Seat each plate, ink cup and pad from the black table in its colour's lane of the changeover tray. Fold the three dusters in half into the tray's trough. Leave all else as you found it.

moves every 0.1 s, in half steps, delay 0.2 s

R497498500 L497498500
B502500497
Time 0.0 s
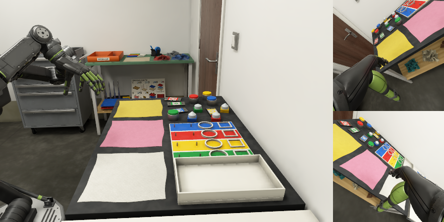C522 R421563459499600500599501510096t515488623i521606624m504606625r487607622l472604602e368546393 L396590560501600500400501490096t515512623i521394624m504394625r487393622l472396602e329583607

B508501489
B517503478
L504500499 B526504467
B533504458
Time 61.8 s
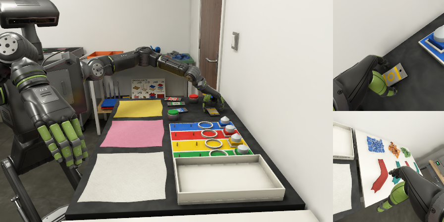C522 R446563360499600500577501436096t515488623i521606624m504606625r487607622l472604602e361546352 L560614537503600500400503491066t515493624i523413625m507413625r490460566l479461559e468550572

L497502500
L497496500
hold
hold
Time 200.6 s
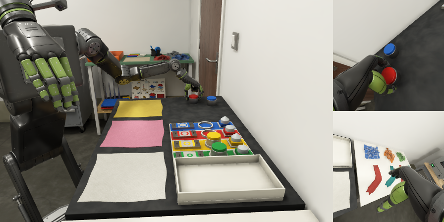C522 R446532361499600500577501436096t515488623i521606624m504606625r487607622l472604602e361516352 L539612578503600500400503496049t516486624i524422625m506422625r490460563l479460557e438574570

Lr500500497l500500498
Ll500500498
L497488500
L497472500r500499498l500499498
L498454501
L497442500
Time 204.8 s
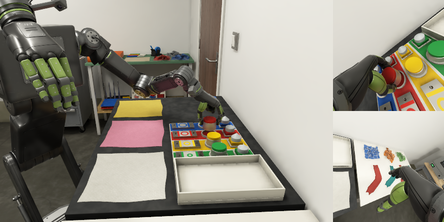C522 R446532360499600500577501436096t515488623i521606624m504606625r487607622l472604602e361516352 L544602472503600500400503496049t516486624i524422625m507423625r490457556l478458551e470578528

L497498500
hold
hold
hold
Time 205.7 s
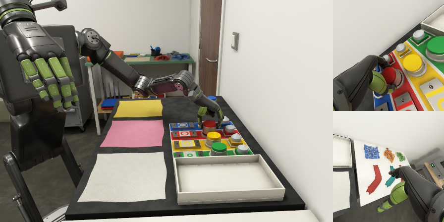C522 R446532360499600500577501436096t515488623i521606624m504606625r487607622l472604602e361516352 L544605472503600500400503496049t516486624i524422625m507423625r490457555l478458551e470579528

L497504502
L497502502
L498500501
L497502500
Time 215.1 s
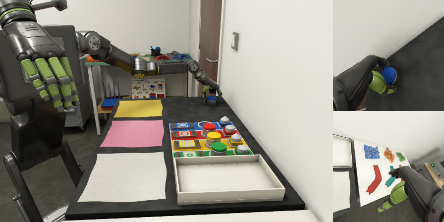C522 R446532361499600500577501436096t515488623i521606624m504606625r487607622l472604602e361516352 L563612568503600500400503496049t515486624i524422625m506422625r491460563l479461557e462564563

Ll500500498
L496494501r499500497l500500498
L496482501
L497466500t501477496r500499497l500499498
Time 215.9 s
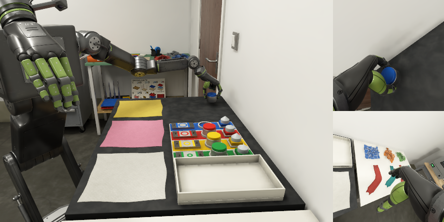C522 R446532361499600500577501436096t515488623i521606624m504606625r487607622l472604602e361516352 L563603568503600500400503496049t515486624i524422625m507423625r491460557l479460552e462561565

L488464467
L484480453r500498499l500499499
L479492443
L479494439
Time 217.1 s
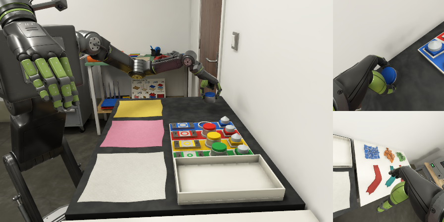C522 R446532361499600500577501436096t515488623i521606624m504606625r487607622l472604602e361516352 L555596536503600500400503496049t515486624i524422625m507423625r490457556l478458551e460565564

L478496437
L479496439
L479496439
L479496436
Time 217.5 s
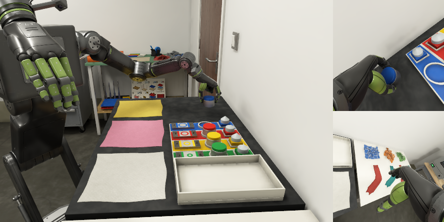C522 R446532361499600500577501436096t515488623i521606624m504606625r487607622l472604602e361516352 L551596521503600500400503496049t515486624i524422625m507423625r490457556l478458551e462568559

L479496436
L480496441
L479496439500500500500
L479496439
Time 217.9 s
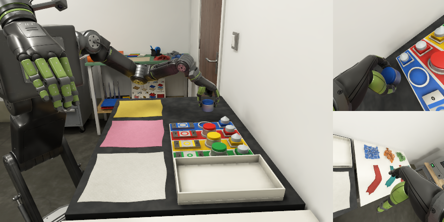C522 R446532361499600500577501436096t515488623i521606624m504606625r487607622l472604602e361516352 L547596507503600500400503496049t515486624i524422625m507423625r490457556l478458551e464571554

L482500444
L482508451
L488524469
L492534486
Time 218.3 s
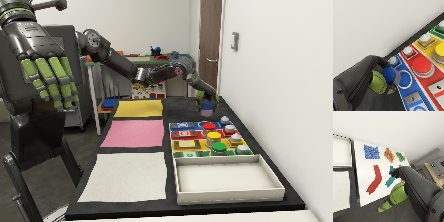C522 R446532360499600500577501436096t515488623i521606624m504606625r487607622l472604602e361516352 L544597495502600500400502496049t515486624i524422625m507423625r490457556l478458551e467574546

L495532496
L497524500
L498512501
hold
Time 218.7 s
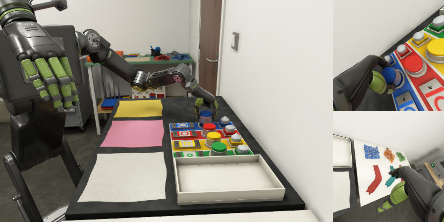C522 R446532361499600500577501436096t515488623i521606624m504606625r487607622l472604602e361516352 L543604493502600500400502496049t515486624i524422625m507423625r490457556l478458551e465577545

hold
hold
Lt503477496m499511498
hold
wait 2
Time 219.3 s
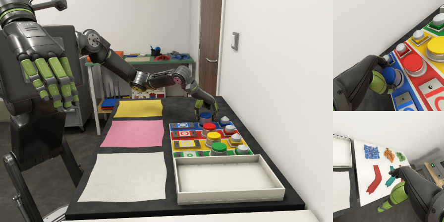C522 R446532361499600500577501436096t515488623i521606624m504606625r487607622l472604602e361516352 L543605493502600500400502496049t515486624i524422625m506423625r490457556l478458551e465577545

hold
L497498500
L498500501
L498502501t500477496
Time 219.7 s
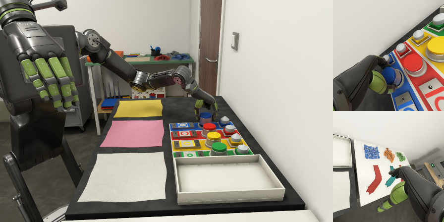C522 R446532361499600500577501436096t515488623i521606624m504606625r487607622l472604602e361516352 L543605493502600500400502496049t516486624i524422625m506423625r490457556l478458551e465577545

L497502500
L497502500
L497502500
L497502500
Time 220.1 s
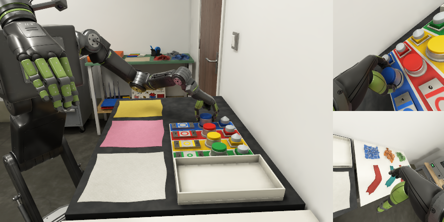C522 R446532361499600500577501436096t515488623i521606624m504606625r487607622l472604602e361516352 L543606493502600500400502496049t515486624i524422625m506423625r490457556l478458551e464577545

L497502500
L497502500
L497502502
L497502502
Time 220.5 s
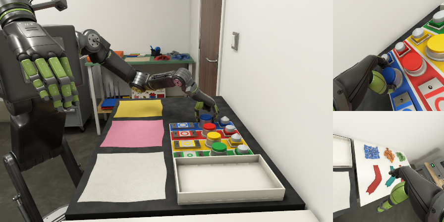C522 R446532361499600500577501436096t515488623i521606624m504606625r487607622l472604602e361516352 L543608493502600500400502496049t515486624i524422625m506423625r490457556l478458551e464578545

L498502501
L497502500
L497502500
hold
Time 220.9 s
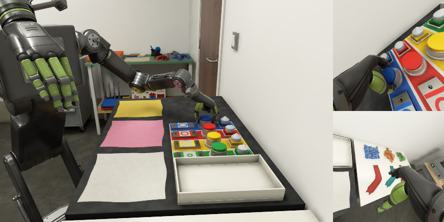C522 R446532361499600500577501436096t515488623i521606624m504606625r487607622l472604602e361516352 L543609493502600500400502496049t515486624i524422625m506423625r490457556l478458551e463578545

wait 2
Lt500487498i499507499m500506498
Lt500499500i500501500m500501500
Lt500502500i500498500m500498500
Lt500504500i500496500m500496500
Lt500508500i500491500m500490500r500501502l500501501
Lt500511500i500488500m500487500r500501504l501502503
Lt500507500i500492500m500491500l501502506
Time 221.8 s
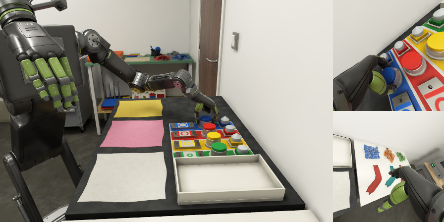C522 R446533360499600500577501436096t515488623i521606624m504606625r487607622l472604602e361516352 L543609493502600500400502496055t515489624i524419625m506420625r490457556l478458551e463578545

Lt500502500r500501506l500501504
hold
Lr500500503l500500502
Lr500500502
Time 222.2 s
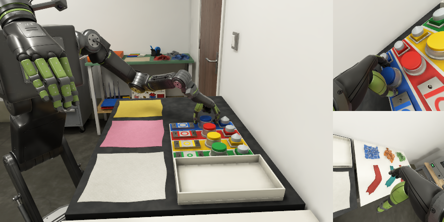C522 R446532361499600500577501436096t515488623i521606624m504606625r487607622l472604602e361516352 L543609493502600500400502496073t515497624i524410625m506409625r490459562l478460556e463578545

Lr500500502
Ll500500502
hold
L497494500r500501501
L497482500l501501501e510490503
L498470501
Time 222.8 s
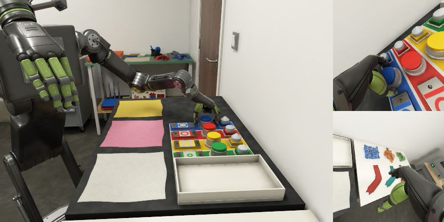C522 R446532361499600500577501436096t515488623i521606624m504606625r487607622l472604602e361516352 L543609493502600500400502496072t515497624i524410625m506409625r490459565l478460559e463578545

L498460501
L497452500
L497448500
L497456500
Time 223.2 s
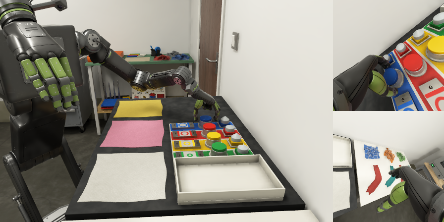C522 R446532361499600500577501436096t515488623i521606624m504606625r487607622l472604602e361516352 L543603493502600500400502496072t515497624i524410625m506409625r490460566l479461560e466575546

L497468500
L498480501
hold
hold
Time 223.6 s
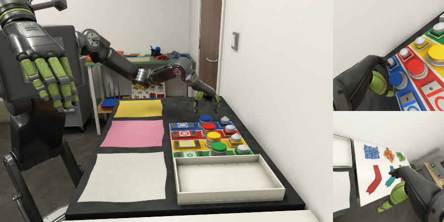C522 R446532360499600500577501436096t515488623i521606624m504606625r487607622l472604602e361516352 L543595493502600500400502496072t515497624i524410625m506409625r490460566l479461560e468574545

L497498500
hold
L496488498502502499500
L494470495502506499500
L491450491503510498500
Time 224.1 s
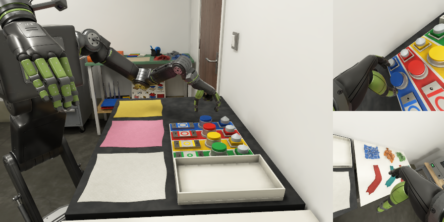C522 R446532361499600500577501436096t515488623i521606624m504606625r487607622l472604602e361516352 L543594493503600500400503496072t515497624i524410625m506409625r490460566l479461560e468573545

L489436488503514498500
L487436482504518495500
L487444475505522494500
L487458465505528494500
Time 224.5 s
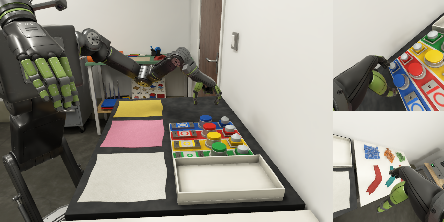C522 R446532361499600500577501436096t515488623i521606624m504606625r487607622l472604602e361516352 L542582490505600503400505507072t515497624i524410625m506409625r490460566l479461560e472569545

L490476458505530494500
L491488453505530494500
L490494448505530494500
L490496448505530494500
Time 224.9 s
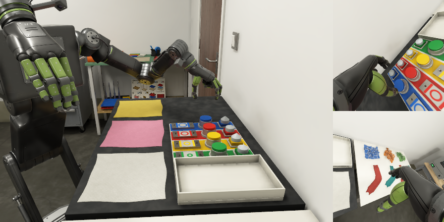C522 R446532361499600500577501436096t515488623i521606624m504606625r487607622l472604602e361516352 L540576481511599506404509528072t515497624i524410625m506409625r490460566l479461560e475567542

L491494450505530494500
L491494450506532491500
L490494451506532491500
L490494451505530494500
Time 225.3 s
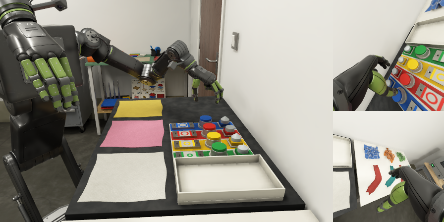C522 R446532360499600500577501436096t515488623i521606624m504606625r487607622l472604602e361516352 L540575471516598508413511547072t515497624i524410625m506409625r490460566l479461560e477567539

L490494451505530494500
L491494450505530494500
L491496450505530494500
L491494453506532491500
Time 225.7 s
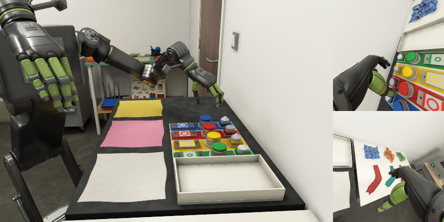C522 R446532360499600500577501436096t515488623i521606624m504606625r487607622l472604602e361516352 L538575459524597508429512569072t515497624i524410625m506409625r490460566l479461560e479566532

L490494451506532491500
L490494451505530494500
L490494451505530494500
L492494451504530492500
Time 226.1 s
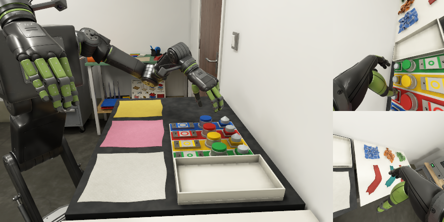C522 R446532360499600500577501436096t515488623i521606624m504606625r487607622l472604602e361516352 L538574449531595506445512583072t515497624i524410625m506409625r490460566l479461560e481565528

L492494451504532492500
L491494453507532493500
L491496453507530493500
L490496451505530494500
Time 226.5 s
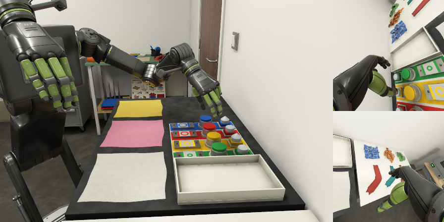C522 R446532360499600500577501436096t515488623i521606624m504606625r487607622l472604602e361516352 L537573437537593503469509595072t515497624i524410625m506409625r490460566l479461560e483563520

L491494453505530494500
L491494453504530492500
L491494453506532491500
L491494453507530493500
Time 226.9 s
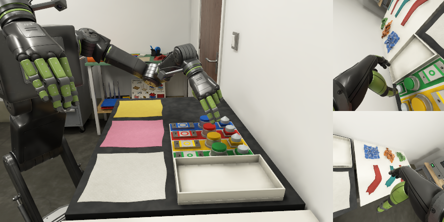C522 R446533360499600500577501436096t515488623i521606624m504606625r487607622l472604602e361516352 L535572426542591498492506600072t515497624i524410625m506409625r490460566l479461560e485560512

L494494457505526494500
L494496465504522495500
L494496475502518496500
L494496485500512497500
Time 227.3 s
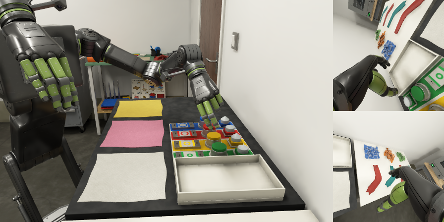C522 R446533360499600500577501436096t515488623i521606624m504606625r487607622l472604602e361516352 L535572416546589494513501599072t515497624i524410625m506409625r490460566l479461560e486557504

hold
hold
L500498503500500500500
hold
hold
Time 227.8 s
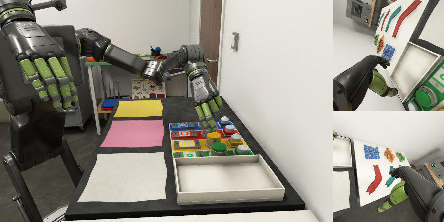C522 R446532360499600500577501436096t515488623i521606624m504606625r487607622l472604602e361516352 L534572413547588491518500598072t515497624i524410625m506409625r490460566l479461560e486556502

hold
hold
L498498504
hold
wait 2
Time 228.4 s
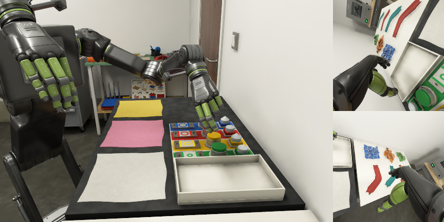C522 R446533360499600500577501436096t515488623i521606624m504606625r487607622l472604602e361516352 L534572414546588492518500598072t515497624i524410625m506409625r490460566l479461560e486557502

B499498501
B496490505
B492479510
B487468516
B483458521
